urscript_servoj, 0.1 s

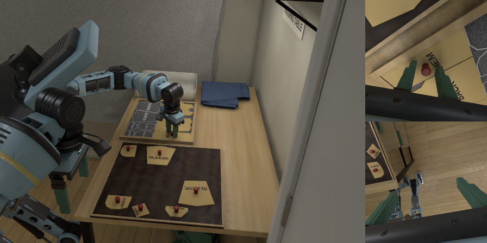R joints 157 62 -83 116 -56 115 -117, 372 -304 296, 0 0 -100, 0 -100 0, 110. L joints 111 59 -77 98 79 -98 -98, 532 381 30, 0 12 -99, -70 71 9, 35. Torso joints 320. Base. Camera 635 -852 809, -4 86 -50, 100 6 3
servoj([2.7466, 1.0884, -1.4418, 2.0281, -0.9817, 2.0101, -2.0459]) # right
rq_move(0) # right
servoj([1.9441, 1.0257, -1.3490, 1.7079, 1.3784, -1.7145, -1.7109]) # left
rq_move(173) # left
set_torso([0.320])
set_base([0.000, 0.000, 0.0000])

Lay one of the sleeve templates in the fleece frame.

servoj([1.9478, 1.0259, -1.3440, 1.7027, 1.3891, -1.7201, -1.7167]) # left
